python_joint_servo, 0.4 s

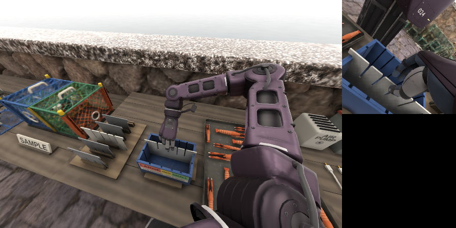R joints 113 58 -126 113 141 -73 -100, 332 -171 118, -8 8 -99, -71 70 11, 16, tips 13 24 105, 20 54 105, 5 53 105, -8 33 55, -18 33 50. Torso joints 635. Base. Head -31 44. Camera 122 -45 528, 62 -37 -69, -51 -86 0
arm.servo_j([1.968, 1.020, -2.197, 1.976, 2.453, -1.276, -1.747])
arm.gripper.move(0.016)
arm.move_thumb(0.013, 0.024, 0.105)
arm.move_index(0.020, 0.054, 0.105)
arm.move_middle(0.005, 0.053, 0.105)
arm.move_ring(-0.008, 0.033, 0.055)
arm.move_little(-0.018, 0.033, 0.050)
torso.move(0.635)
base.move(0.000, 0.000, 0.000)
head.move(-0.534, 0.766)

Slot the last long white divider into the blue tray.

arm.servo_j([2.041, 1.027, -2.184, 1.981, 2.500, -1.332, -1.713])
arm.move_thumb(0.013, 0.025, 0.105)
arm.move_ring(-0.008, 0.034, 0.055)
arm.move_little(-0.018, 0.033, 0.049)
